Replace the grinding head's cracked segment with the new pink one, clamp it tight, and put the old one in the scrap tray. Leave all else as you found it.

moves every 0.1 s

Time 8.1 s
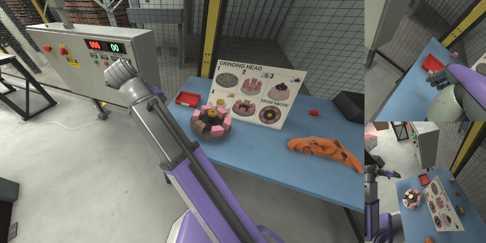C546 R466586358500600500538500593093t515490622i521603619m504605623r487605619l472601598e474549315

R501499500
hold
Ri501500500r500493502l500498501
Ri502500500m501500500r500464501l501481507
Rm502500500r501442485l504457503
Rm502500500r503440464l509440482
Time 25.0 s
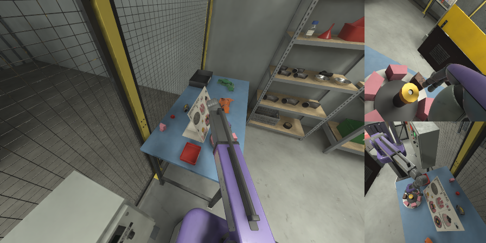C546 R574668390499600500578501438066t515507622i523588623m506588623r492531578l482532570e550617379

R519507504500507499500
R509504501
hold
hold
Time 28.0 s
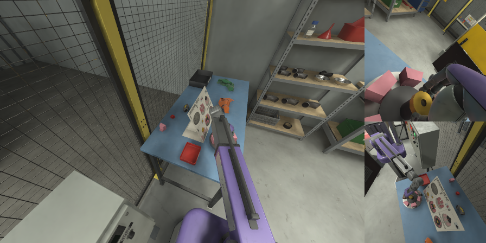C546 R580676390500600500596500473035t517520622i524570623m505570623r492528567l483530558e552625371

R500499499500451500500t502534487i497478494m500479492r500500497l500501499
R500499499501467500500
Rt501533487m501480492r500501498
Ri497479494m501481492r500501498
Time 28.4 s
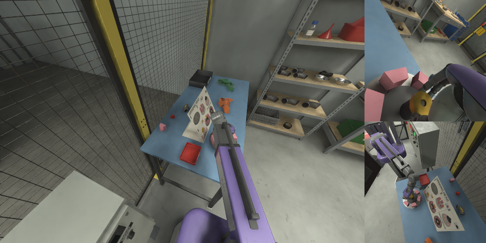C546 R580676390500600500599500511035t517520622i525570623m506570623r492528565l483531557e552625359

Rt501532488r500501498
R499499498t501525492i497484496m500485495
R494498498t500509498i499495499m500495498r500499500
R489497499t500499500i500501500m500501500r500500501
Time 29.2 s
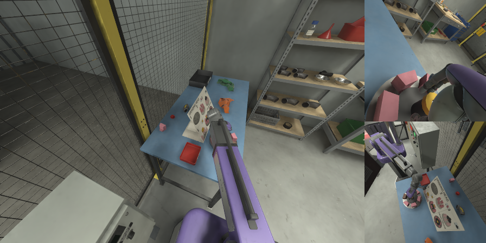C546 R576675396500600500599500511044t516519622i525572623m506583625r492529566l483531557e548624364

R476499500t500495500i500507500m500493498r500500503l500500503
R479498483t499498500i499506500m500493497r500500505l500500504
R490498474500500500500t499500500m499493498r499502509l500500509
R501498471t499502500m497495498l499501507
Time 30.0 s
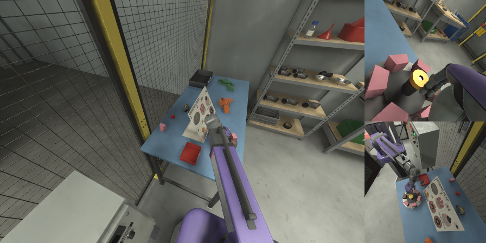C546 R571675382500600500599500512040t515517622i523569622m505576622r492531577l482532569e544624350

R525499498i500514501l500500502
R522499515i501514500
R512499523i502511500
R502499524
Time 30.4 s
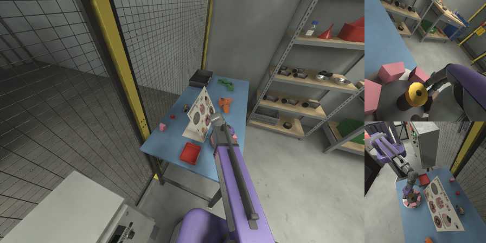C546 R578675388500600500599500511049t515517622i523585623m506578623r491531578l481532570e550624354

R498499522i502500500
R497499522i501497500
R489499521i500494500m502494500
R480499517i499494500m502492499
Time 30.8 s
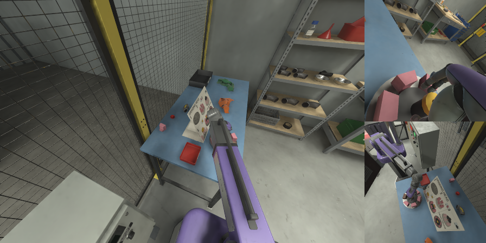C546 R574675397500600500599500511051t515517622i524581623m507584624r491531578l481532570e548624364

R477499500i499495500m501490499
R480499484m499491499
R491499475m498493499
R501499472m498496499
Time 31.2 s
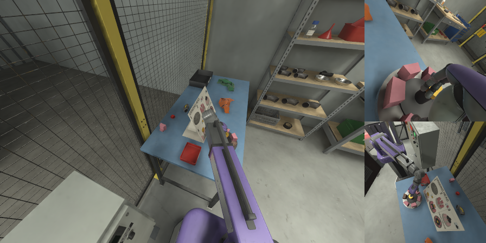C546 R568675392500600500599500512041t515517622i524578623m507568621r491531578l481532570e542624360

R505499472m499503501
R507500474m499507502
R515499476i499508501m498507502
R523499480i500511501m499505501
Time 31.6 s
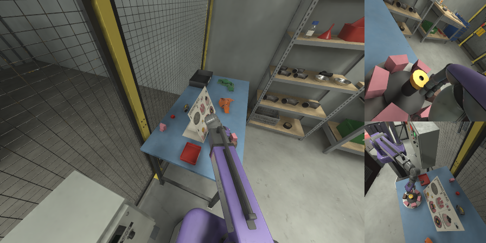C546 R570675383500600500599500512039t515517622i523568622m506575623r491531578l481532570e544623351

R525499497i501514501m500503500
R522500515i501514500
R512500523i501509500
R502499524
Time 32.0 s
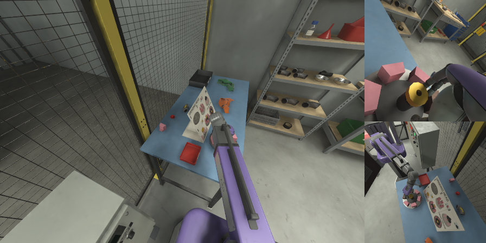C546 R578675388500600500599500511049t515517622i523585623m506578623r491531578l481532570e550623354

R498499522i502499500
R497499522i501496500
R488499521i500494500m501494499
R480499516i499495500m501492499
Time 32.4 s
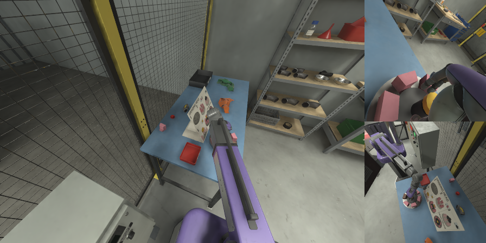C546 R574675397500600500599500511050t515517622i524581623m507583623r491531578l481532570e548623364

R478499499i499496500m500491499
R480499483i500498500m500492499
R490499474m499494499
R501499471
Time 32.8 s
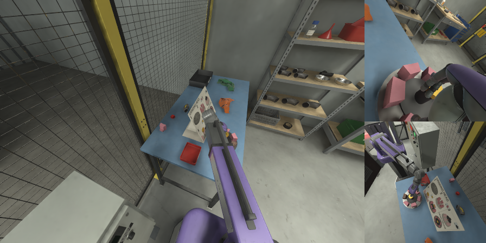C546 R568674391500600500599500512041t515517622i524578623m508569621r491531578l481532570e542623360

R506498472m497502501
R507499474m498507502
R514500476i499509500m499506501
R523500481i499511500
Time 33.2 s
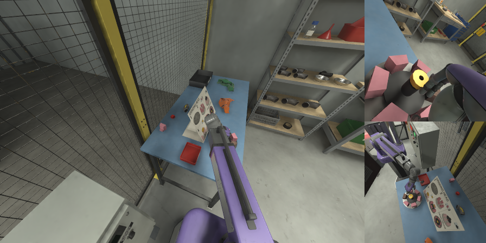C546 R571674382500600500599500512040t515517622i523568622m505576623r491531578l481532570e544623351

R526499497i500514501m501503500
R523499514i501514501
R512500523i501509500
R503500523
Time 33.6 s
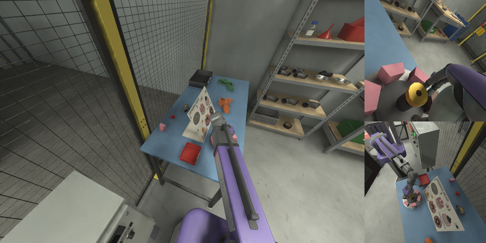C546 R578674387500600500599500511049t515517622i523584623m506578623r491531578l481532570e550623355

R504500513i501499500
R509501504i501495500
R508501500i500494500m501497500
Ri500495500
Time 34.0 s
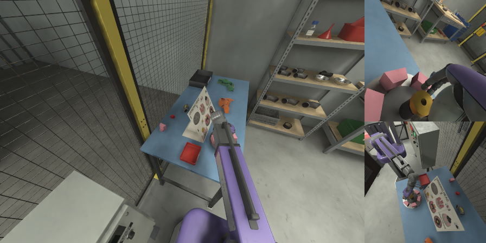C546 R580675390500600500599500511047t515517622i524580623m507578623r491531578l481532570e552624358

Ri500497500
hold
R500499499i500499500
R495498498
R491497499m499501500
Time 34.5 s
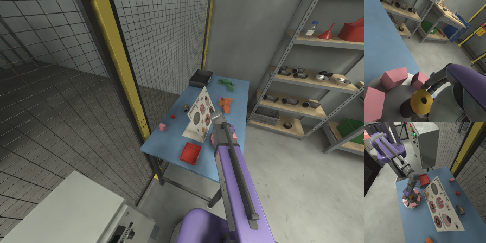C546 R579675390500600500599500511047t515517622i524579623m507579623r491531578l481532570e551623358

R493497508
R494498517m500497499
R487499521i500497500m500494499
R479499517i500499500m501492499
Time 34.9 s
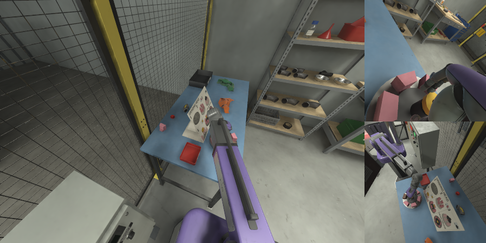C546 R574674397500600500599500511048t515517622i524577623m507584623r491531578l481532570e548623364

R477499501m500491499
R480499483m500492499
R491499474m499494499
R500499471
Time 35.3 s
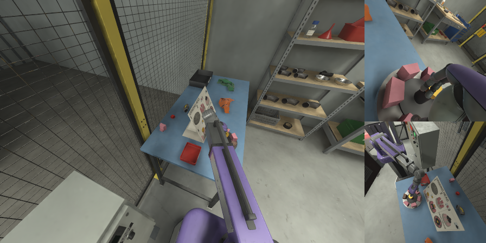C546 R568674391500600500599500512041t515517622i524577623m507569621r491531578l481532570e542623360

R505499473m497503501
R506499474m498506501
R514499476i499509501m499505501
R523499480i499511501m501504501
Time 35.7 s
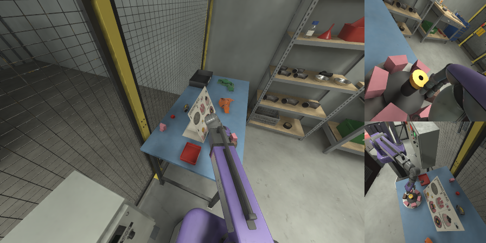C546 R570674383500600500599500512040t515517622i523569622m505575622r491531578l481532570e544623350

R526499497i500513501
R522500515i501512500
R511500523i501502500
R502499522
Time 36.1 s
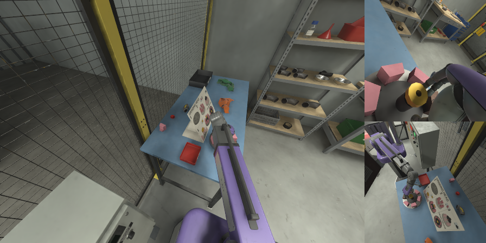C546 R578674388500600500599500511048t515517622i523584623m506577623r491531578l481532570e550623354

R503500514i501495500
R508501505i501494500
R508501500
Ri500498500
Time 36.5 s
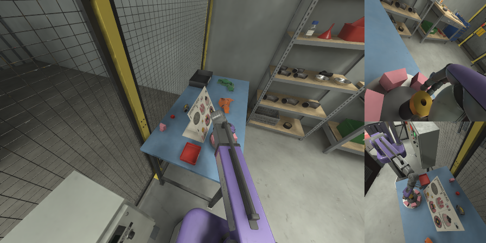C546 R580675390500600500599500511046t515517622i524578623m506578623r491531578l481532570e552623358

hold
hold
R495498498
R491497500
R494498509
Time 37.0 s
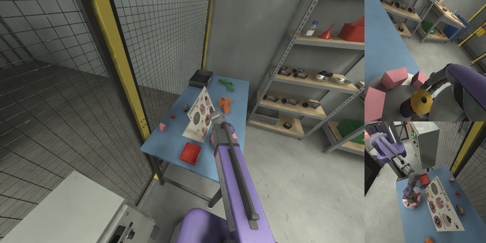C546 R578674390500600500599500511047t515517622i524579623m506580623r491531578l481532570e551623358

R495499519i499498500
R487499523
R478499519m500494499
R475499501
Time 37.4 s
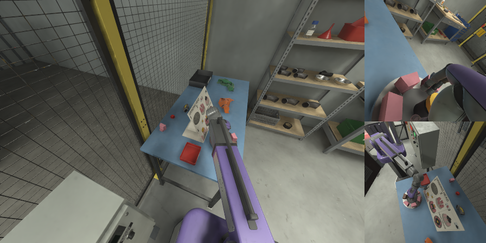C546 R573674399500600500599500511046t515517622i523577623m507579623r491531578l481532570e546623366

R478499482
R489498472m500501500
R500499470
R506500471
